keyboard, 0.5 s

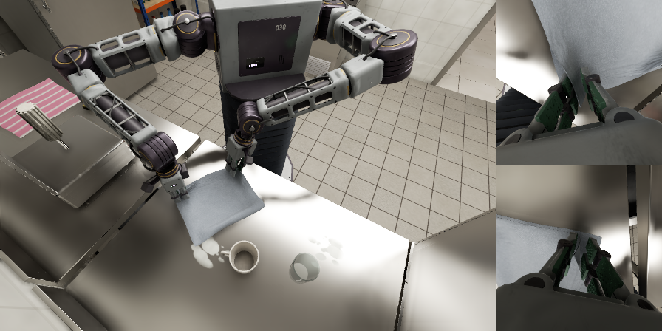R -219 670 344, 0 100 -1, -42 1 91, 19. L -42 673 451, -24 97 -11, -79 -26 -55, 17. Camera 705, 1 82 57, 100 -2 0

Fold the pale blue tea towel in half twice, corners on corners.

R> a7 r1 w15 z38 L> d14 r2 w9 z40
